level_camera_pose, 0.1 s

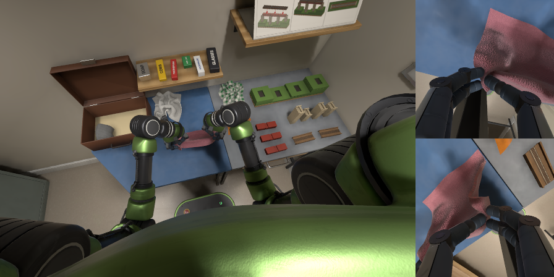R 25 699 333, 0 100 1, 92 1 -39, 0, tips 0 -7 141, 12 11 145, -12 9 144. L -133 703 291, 0 100 1, 90 -1 43, 0, tips 0 8 141, 12 -9 144, -12 -10 144. Base. Camera 869, 0 91 41, 100 0 0
R506675333500600501592501461000t500500500i500500500m500500500 L467676323500600501590499543000t500500500i500500500m500500500 B500500500

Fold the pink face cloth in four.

R505669330500600502593501463000t500517491i500482492m500485493 L465670320499600502589500545000t500483490i500515493m500515493
